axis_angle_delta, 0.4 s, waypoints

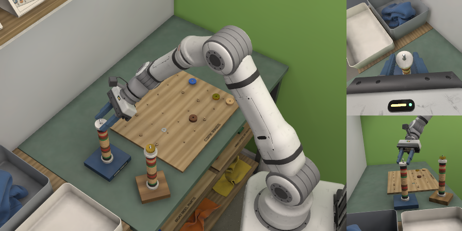R 657 -159 1027, 63 44 -64, 57 -82 1, 41. Base. Camera 242 740 2175, 13 -64 -76, -98 -20 0

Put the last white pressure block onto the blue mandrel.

position: 0.0 0.0 -0.2; rotation: -0.49 -0.76 -0.42 0.1; gripper: 5.3
